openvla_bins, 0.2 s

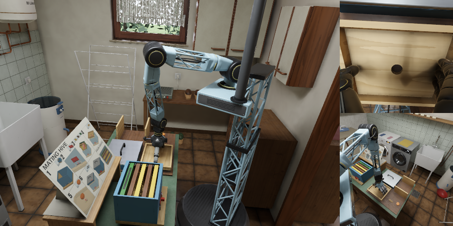R -90 307 1537, -6 90 44, 6 -43 90, 152, tips 0 -104 163, 30 109 166, 0 109 165, -30 109 165. Camera 1012, 6 -89 -45

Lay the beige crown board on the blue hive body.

128 128 128 128 128 128 255 128 125 125 128 131 125 128 131 125 128 131 126
